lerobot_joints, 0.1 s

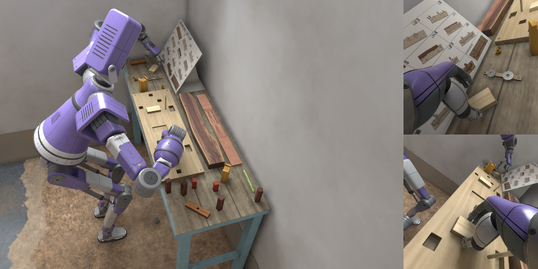R joints 74 67 -55 129 93 -62 -39, 357 -141 819, 0 0 -100, 0 100 0, 34, tips 16 21 124, 24 71 125, 7 71 125, -10 43 56. L joints -19 101 23 61 151 -58 -84, 458 560 840, 0 0 -100, -77 64 0, 62, tips 15 -8 125, 24 -86 125, 6 -85 125, -10 -40 66. Torso joints 343. Base. Camera 56 -1259 2107, 28 64 -72, 94 -33 7
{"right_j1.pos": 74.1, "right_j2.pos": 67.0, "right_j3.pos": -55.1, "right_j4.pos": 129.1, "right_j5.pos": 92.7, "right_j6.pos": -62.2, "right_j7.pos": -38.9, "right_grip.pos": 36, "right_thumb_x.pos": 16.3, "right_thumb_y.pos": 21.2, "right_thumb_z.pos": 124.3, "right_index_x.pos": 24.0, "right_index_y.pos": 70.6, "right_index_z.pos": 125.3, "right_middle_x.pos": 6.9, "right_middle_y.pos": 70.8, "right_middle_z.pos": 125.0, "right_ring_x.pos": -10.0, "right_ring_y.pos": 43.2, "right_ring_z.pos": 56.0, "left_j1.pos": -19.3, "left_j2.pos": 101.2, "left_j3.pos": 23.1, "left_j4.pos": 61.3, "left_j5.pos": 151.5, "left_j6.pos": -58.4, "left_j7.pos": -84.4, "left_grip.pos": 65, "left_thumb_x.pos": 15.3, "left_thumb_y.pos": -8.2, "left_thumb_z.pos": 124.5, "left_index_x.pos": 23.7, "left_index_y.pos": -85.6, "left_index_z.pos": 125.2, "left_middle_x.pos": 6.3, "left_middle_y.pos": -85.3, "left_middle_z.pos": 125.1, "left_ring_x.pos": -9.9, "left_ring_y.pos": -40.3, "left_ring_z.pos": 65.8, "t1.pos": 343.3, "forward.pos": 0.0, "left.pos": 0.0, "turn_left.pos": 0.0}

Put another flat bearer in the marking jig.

{"right_j1.pos": 74.1, "right_j2.pos": 66.9, "right_j3.pos": -55.1, "right_j4.pos": 129.1, "right_j5.pos": 92.7, "right_j6.pos": -62.2, "right_j7.pos": -38.9, "right_grip.pos": 20, "right_thumb_x.pos": 18.1, "right_thumb_y.pos": 44.3, "right_thumb_z.pos": 118.2, "right_index_x.pos": 22.5, "right_index_y.pos": 58.4, "right_index_z.pos": 122.4, "right_middle_x.pos": 6.3, "right_middle_y.pos": 59.6, "right_middle_z.pos": 121.4, "right_ring_x.pos": -10.0, "right_ring_y.pos": 43.3, "right_ring_z.pos": 56.0, "left_j1.pos": -22.3, "left_j2.pos": 101.7, "left_j3.pos": 23.9, "left_j4.pos": 60.7, "left_j5.pos": 153.7, "left_j6.pos": -57.5, "left_j7.pos": -86.2, "left_grip.pos": 56, "left_thumb_x.pos": 15.3, "left_thumb_y.pos": -12.2, "left_thumb_z.pos": 124.5, "left_index_x.pos": 23.7, "left_index_y.pos": -80.5, "left_index_z.pos": 125.2, "left_middle_x.pos": 6.3, "left_middle_y.pos": -80.3, "left_middle_z.pos": 125.1, "left_ring_x.pos": -9.9, "left_ring_y.pos": -40.5, "left_ring_z.pos": 65.4, "t1.pos": 343.3, "forward.pos": -0.1, "left.pos": -0.1, "turn_left.pos": 0.0}
